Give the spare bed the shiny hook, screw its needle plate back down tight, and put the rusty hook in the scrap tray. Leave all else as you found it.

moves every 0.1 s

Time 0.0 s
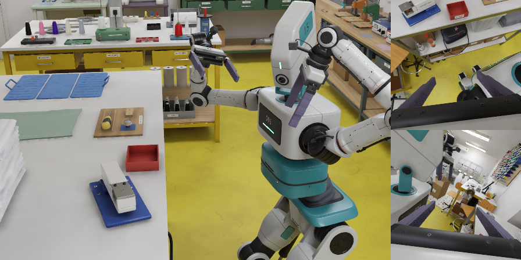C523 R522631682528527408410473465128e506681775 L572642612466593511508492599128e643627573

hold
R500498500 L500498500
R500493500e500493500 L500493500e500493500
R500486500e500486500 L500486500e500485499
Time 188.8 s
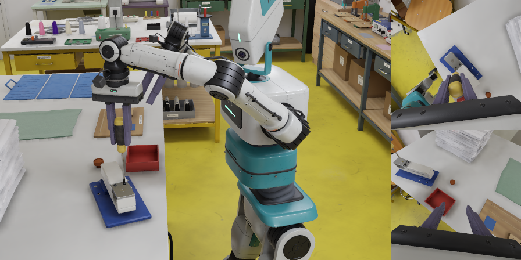C523 R454648668454584471447500585066e483628753 L448645570500600500406500533028e518592546

L499502500500557500500
L499502500500557500500
L500502499500558500500e498507495
L500502500500558500500
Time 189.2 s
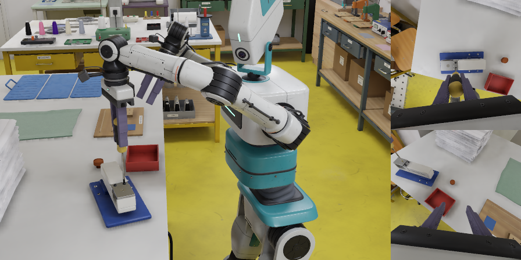C523 R454648668454584471447500585066e483628753 L448645570500600500463500593028e516595544

L500502500500558500500
L499502500500558500500
L499502500500557500500
L500502500500554500500e498506496
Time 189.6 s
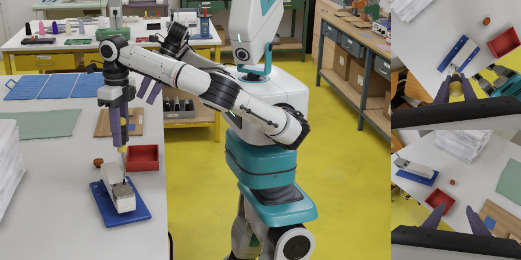C523 R454648668454584471447500585066e483628753 L448645570500600499546500589028e514598543

L500502500501535500500
hold
L499502500
L499502500500502500500
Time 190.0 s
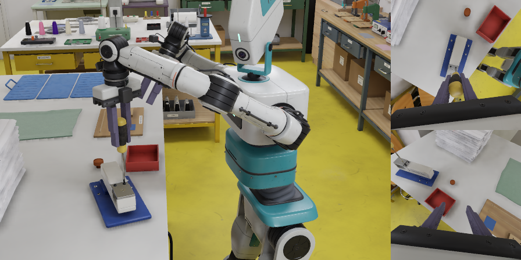C523 R454648668454584471447500585066e483628753 L448645570500600500569500572028e514599542

L500502501500505500500
L500502500500519500500
L500502500500535500500
L500502500500543500500
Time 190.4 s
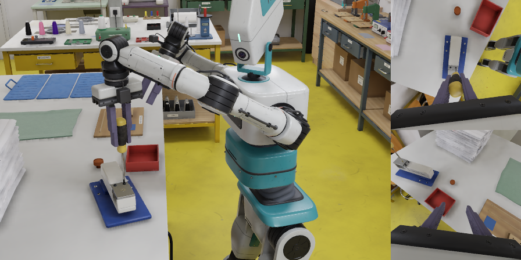C523 R454648668454584471447500585066e483628753 L448645570500600500585500552028e514600542

L500502500500542500500
L500502500500527500500
L500502500500512500500
hold
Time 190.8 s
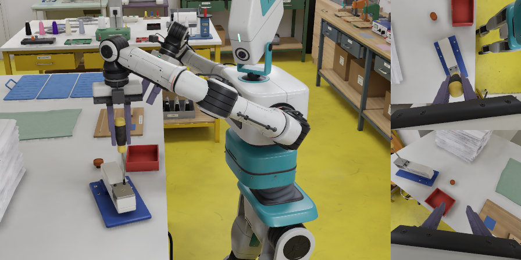C523 R454648668454584471447500585066e483628753 L448645570500600500598500518028e513602541

hold
R496503496 L500501500500498500500
R490508491 L500500500500494500500
R482515483 L500495500
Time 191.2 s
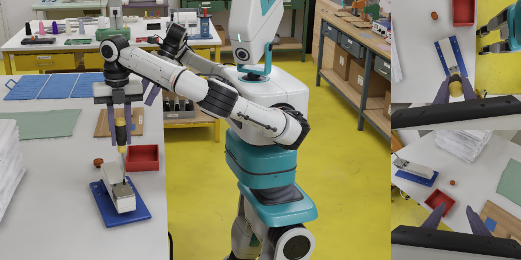C523 R453649667454584471447500585066e482629752 L448645570500600500598500520028e513602541

R474521476500500499497 L500488500500498499500
R469525472501500499500 L500484500500498500500e501490509
R467528470 L501484501500494501500e505487508
R467528469500500500500 L503488500501481502500e508489500
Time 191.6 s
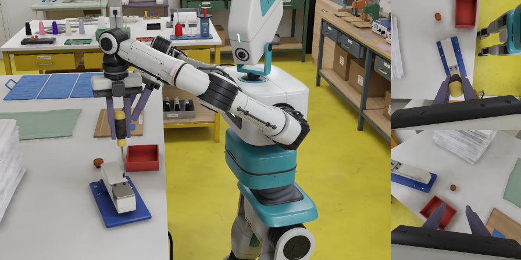C523 R439660655456585472447500585063e473632743 L448639570500600500596500527028e514598544

R467527469500500499500 L505492499503468502500e511492493
R467527469 L506495498505461502500e513494489
R469526471500500500500 L506496498506460502500e514496488
R475520478 L508497500509463500500e514499486
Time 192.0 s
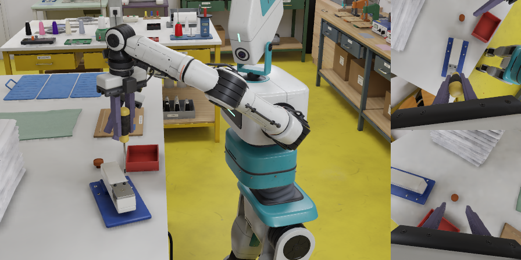C523 R425672642458586473447500585063e465636731 L450637569495600505569500573028e519595540

R483513485500500500497 L509497501513467498500e514502483
R491506491 L510499501517471496500
L510500502521475495500
R499501499500500501497 L510500504525478495500
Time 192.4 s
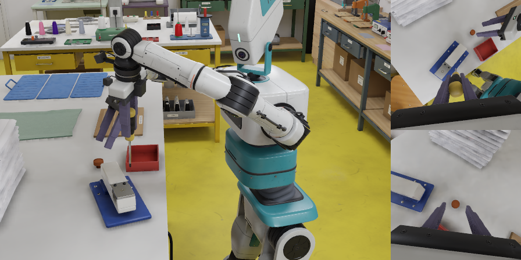C523 R421676637458587473447500585060e463638726 L454636570493596526530477592028e526598530

R500500500 L510499504528480495500
L510499503529481495500
L509498503529482494500
L508497502526484495500
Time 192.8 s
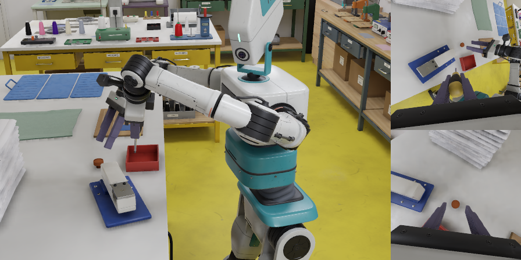C523 R421676637457586473447500585060e463638726 L459636572487578561500438578028e537610516

L507497501523486496500
L505498501517489497500
L503499501511493497500
L501499501506497499500
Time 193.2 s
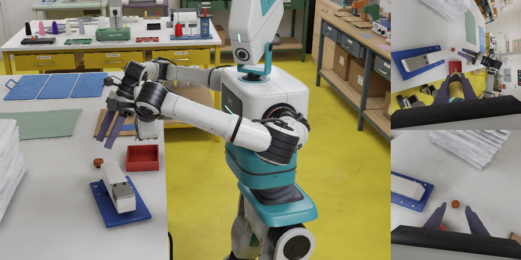C523 R421676637457586473447500585060e463638726 L461635572478560577485420558028e546618509

L500500500502499500500e505499499
hold
hold
hold
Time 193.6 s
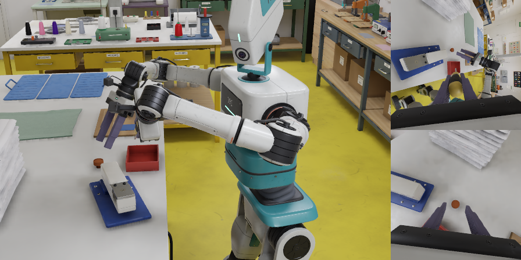C523 R421676637457586473447500585060e463638726 L461635572477559578484419556028e547618509

R498506499500500500497
R495513497500500500491
R492521495
R491526494500500500489
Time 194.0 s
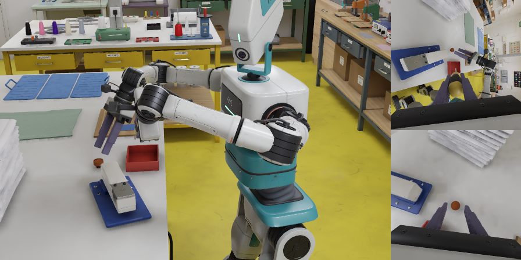C523 R418683636457586473447500585049e463640725 L461635572478559578484419557028e547618509

R492526495
R494522497
R496517497
R498513498
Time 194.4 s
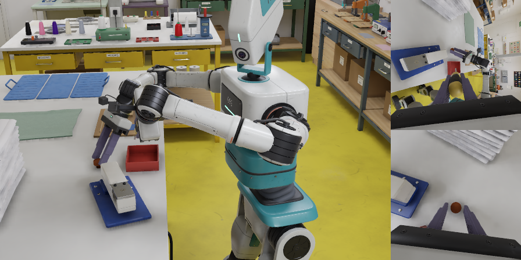C523 R416691634457586473447500585049e463645724 L461635572478559578484419557028e547618509

R499507499
R499503500
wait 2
R500500500500500500471
hold
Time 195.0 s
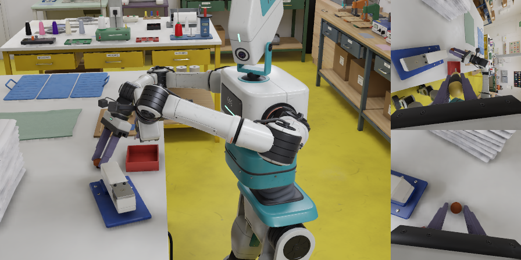C523 R415693634457586473447500585049e463646724 L461635572478559578484419557028e547618509

hold
hold
hold
hold
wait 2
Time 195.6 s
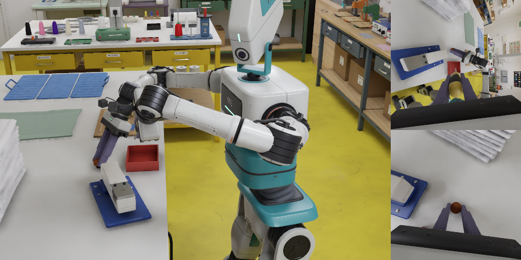C523 R415693634457586473447500585033e463646724 L461635572478559578484419557028e547618509

R500494500
R500486500e499490499
R500476500
R500469500
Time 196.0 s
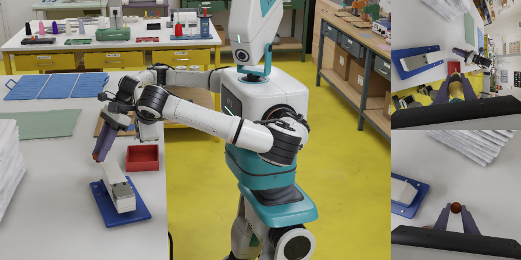C523 R415686634457586473447500585033e462643724 L461635572478559578484419557028e547618509

R501465500
R503467501
R512473503
R524480506
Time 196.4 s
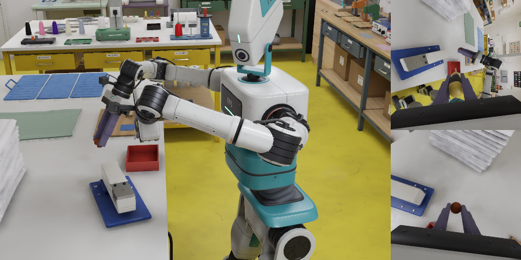C523 R418674635457586473447500585033e462636723 L461635572478559578484419557028e547618509

R539488511
R550495514
R556499516500500499500 L500500500500499500500
R558500516e508494516 L500500500
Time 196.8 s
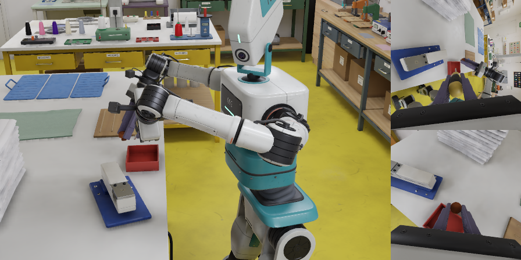C523 R438670640456586473447500585033e465635730 L461635572477559578484419556028e547618509

R555501515e507491512
R548501513
R535501510 L500500500
R523500506
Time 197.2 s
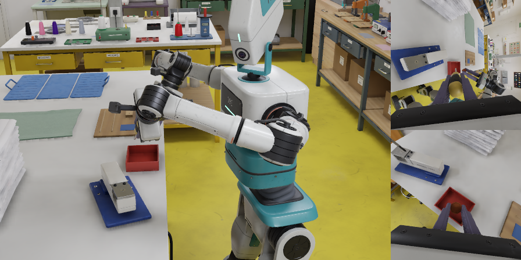C523 R459670646457586473447500585033e468632734 L461635572477559578484419556028e548618509

R513500503
hold
hold
hold
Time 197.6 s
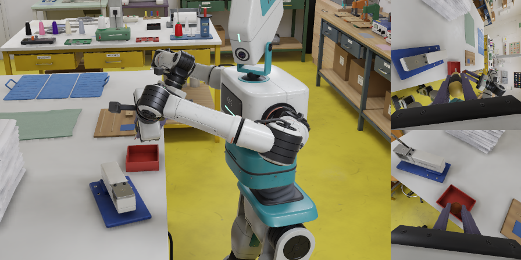C523 R461670647457586473447500585033e468631734 L461635572477559578484419556028e548618509

hold
R501500500
hold
hold
hold
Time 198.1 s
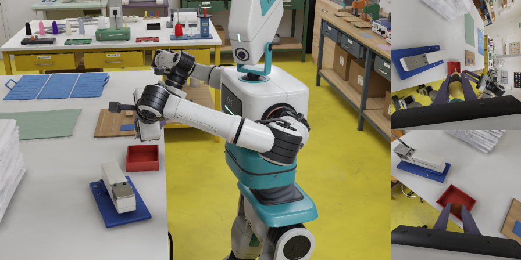C523 R461670647457586473447500585033e468631734 L461635572477559578484419556028e548618509

R492508496
R484517492
R479526490
R480531491
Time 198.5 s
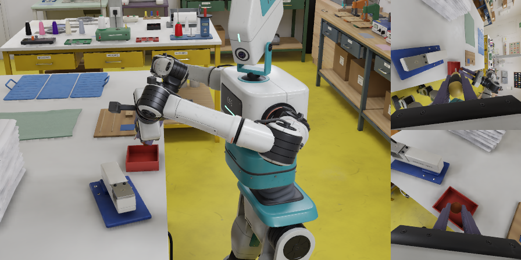C523 R454679643458587473447500585033e467636733 L461635572477559578484419557028e548618509

R488532494
R496529498
R500521500
R500514501
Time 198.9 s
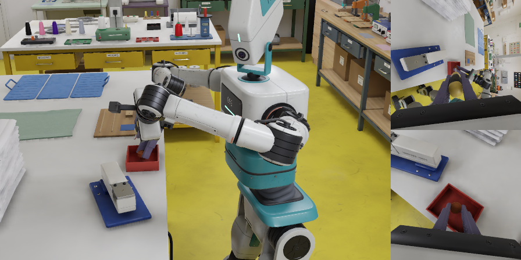C523 R452689642457586473447500585033e467643733 L461635572477559578484419557028e548618509

R500508500
R501505500
hold
hold
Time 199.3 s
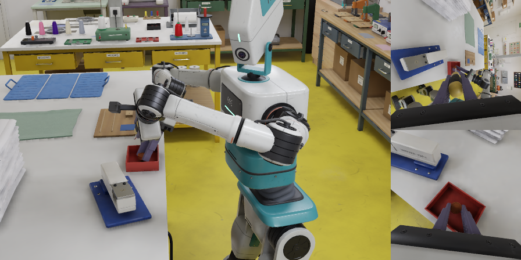C523 R452692642457586473447500585033e467644734 L461635572477559578484419556028e548618509

R500500500500500500517
hold
hold
hold
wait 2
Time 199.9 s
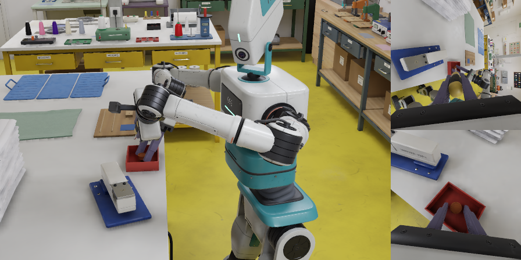C523 R452692642457586473447500585050e467644734 L461635572477559578484419556028e548618509

hold
R501494501
R503486502
R506475504e501484502 Le500500500
R508468504500499500500e501481503
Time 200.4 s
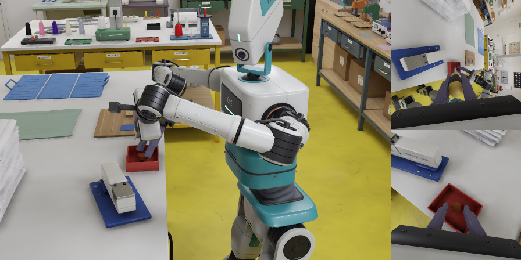C523 R454686643457586473447500585050e467641734 L461635572477559578484419556028e548618509

R506464502498495501500e505483508
R502465498496491501500e508488513
R498467494494486502500
R494469489492481503503 L500501501
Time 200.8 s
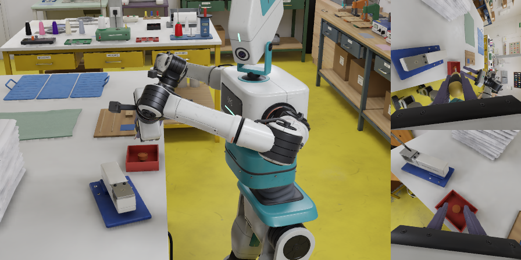C523 R455671643459583463436503577050e470635739 L461635572477559578484419556028e548618509

R492470487490477503500 L499501506
R492470486489475504500 L496501513
R492470486489475504500 L494502525
R492469486489476504500 L491503534
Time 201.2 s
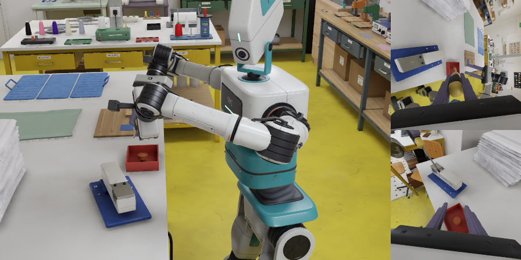C523 R452657637474574438413509548053e475638746 L459636578477559578484419557028e545617510

R492469486489476505500 L489504539
R493469487488475505500 L489504541
R494469488488475505500 L490504541
R494469488489476505500 L490504539e482491512
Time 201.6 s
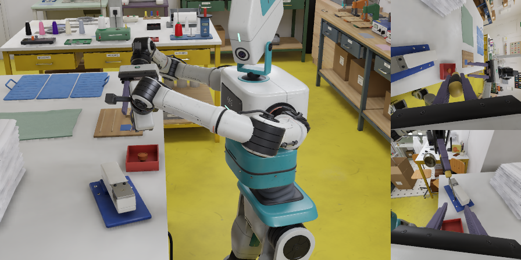C523 R449645632493563422402509517053e474642744 L455637593477559577484419557028e537614514

R494470488489476505503 L492503531501500500500e485492511
R494471489489477504500 L494502521
R496477492492481503500 L497501510
R498484494495487503500 L499500504
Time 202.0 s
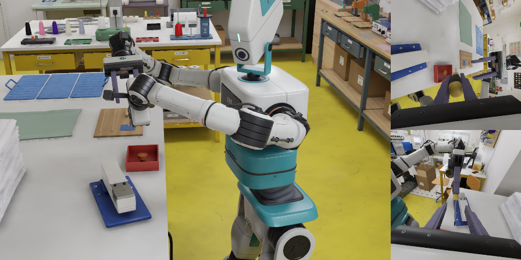C523 R446632627521549415403503478056e467644733 L452639606477559578484419556028e532612517

R499491497497493502500
R499497499
hold
hold
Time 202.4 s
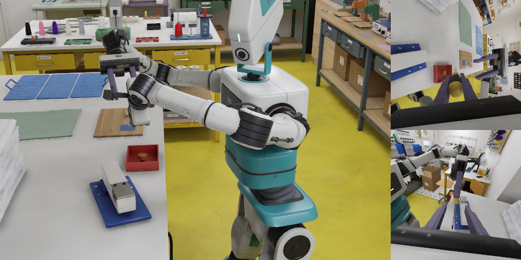C523 R446629626525547416404500471056e465644730 L452639606477558578484419556028e532612518

R500500500
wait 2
R502503495499500500497
R504507488499500500493
R506512478
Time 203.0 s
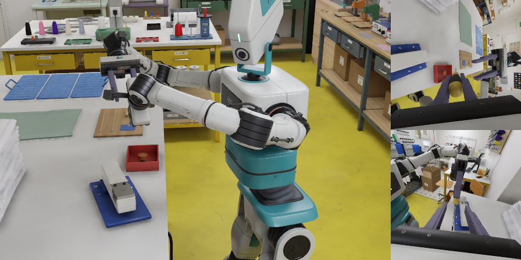C523 R447631624525546415404500472049e465645729 L452639606477559578484419556028e532612518

R508516471500500500496
R509517470
R508515473e496501490
R506511479500500500500e497500492
